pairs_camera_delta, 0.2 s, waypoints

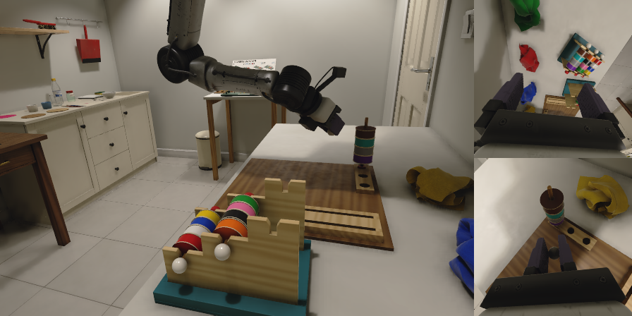R 248 -83 748, 72 45 53, 44 29 -85, 20. L 135 -51 -15, 6 94 35, -95 -6 31, 94. Base. Camera 356, -6 -94 -35

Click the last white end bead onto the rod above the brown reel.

R: position x=+42 y=-27 z=+10 grip=-20 | L: position x=+0 y=+0 z=+0
